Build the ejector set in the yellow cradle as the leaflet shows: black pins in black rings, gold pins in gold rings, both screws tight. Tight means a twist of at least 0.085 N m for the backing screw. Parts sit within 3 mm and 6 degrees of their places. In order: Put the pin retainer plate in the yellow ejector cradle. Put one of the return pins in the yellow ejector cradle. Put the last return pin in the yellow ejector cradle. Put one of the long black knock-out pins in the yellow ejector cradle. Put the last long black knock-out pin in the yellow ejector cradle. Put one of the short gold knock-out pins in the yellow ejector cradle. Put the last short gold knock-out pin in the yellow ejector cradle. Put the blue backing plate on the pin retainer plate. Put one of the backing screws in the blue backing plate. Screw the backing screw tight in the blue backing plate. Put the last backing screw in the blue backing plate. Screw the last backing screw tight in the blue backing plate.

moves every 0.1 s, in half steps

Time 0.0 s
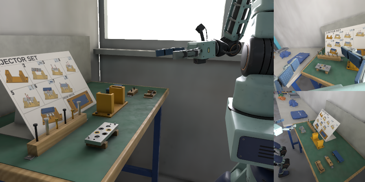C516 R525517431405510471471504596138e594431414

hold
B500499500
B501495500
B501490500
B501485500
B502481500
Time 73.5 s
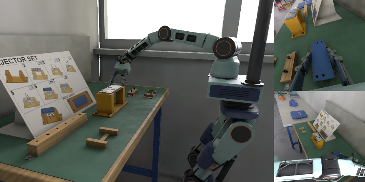C516 R469577559476558422404500530055e547499564

R500472494
R501444485
R497416461499500502500
R499408436
R498414421
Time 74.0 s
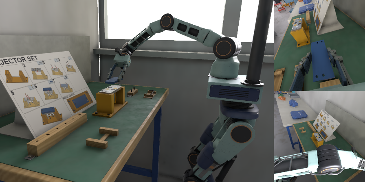C516 R469561549475558422405500530055e549483560

R499422413
R497442406497500501500
R494456396
R492478394
R489490392
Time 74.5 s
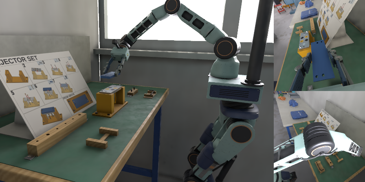C516 R467550525474557422405499531055e552463547

R490498389
R490500389
R491500391
R491500393
R492500413
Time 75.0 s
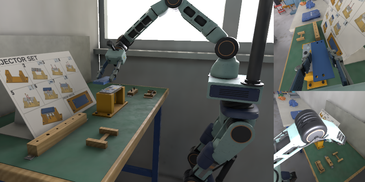C516 R464551495474557422405499531055e550458536

R496500437
R497496472
hold
hold
R501496503
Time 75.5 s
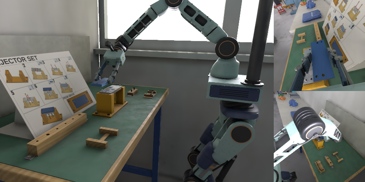C516 R464551486475557422405499531055e549457532

R504498499
R522500493
R541504487
R550506484500498500500e518478489
R546506484e514480490
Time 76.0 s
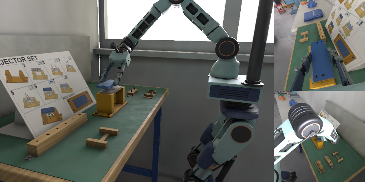C516 R472553483475557422405499530055e552454531

R527502488
R510498497500498500500
hold
hold
hold
hold
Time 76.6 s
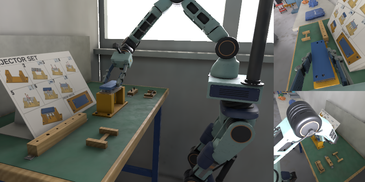C516 R474554482476558422404499529055e553452531

R499500502499502502500
R499502502
R501504503
R502504501
R502506501
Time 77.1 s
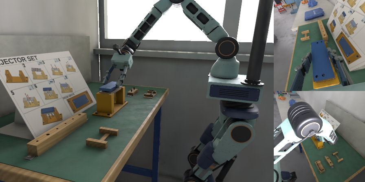C516 R474555482475557422405498530055e553453531

R502506501
R502506501
hold
hold
R500502500500500500514
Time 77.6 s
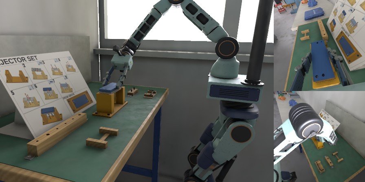C516 R474557482474557422405499530055e552454532

hold
hold
hold
hold
hold
R501474503
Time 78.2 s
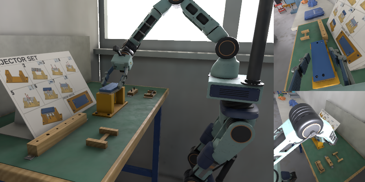C516 R474556482475557422405499530069e552454532

R503448510502498501460
R510448527512490502460
R516466539520482503460
R516484546524476504464
R517496548528474505500
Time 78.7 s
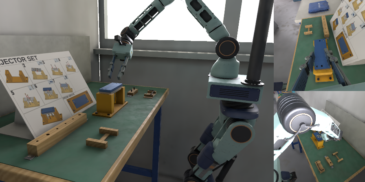C516 R477547491483568429402492516028e558447528

R516504546528474504500
R516502546528474504500
R517502548528474504500
R518502546528476505500
R517504548528476505500
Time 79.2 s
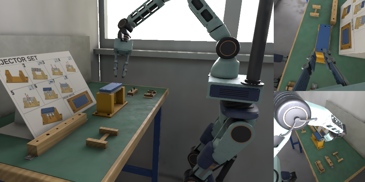C516 R482548504494584447401487490026e559445524

R518504546528474504500
R516502546528474504500
R515502548528476504500
R515502548528476504500
R517502548528474504500
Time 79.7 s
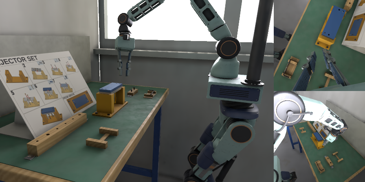C516 R486548517501595470407489464026e561442520

R518502546528474504500
R518502546528476504500
R516510550528476505500
R518522553526476505500
R519544555522480503500
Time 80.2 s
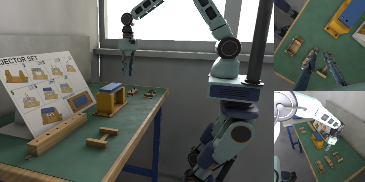C516 R491552531500600494418497442026e564439517

R520564551516488501500
R518578545508494501500
R514578539
R510568531
R509552522
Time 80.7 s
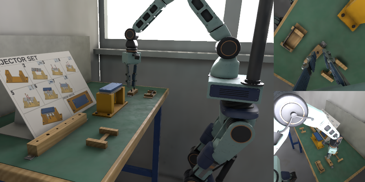C516 R495570541500600499421500439026e559444521

R506528513
hold
R501500498
hold
hold
hold
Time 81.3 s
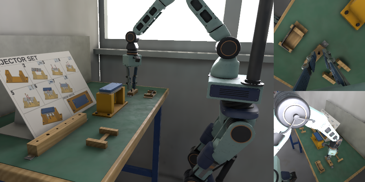C516 R496573542500600499421500439026e557446522

R499506502
R501510504
R501512504
R499510504
hold
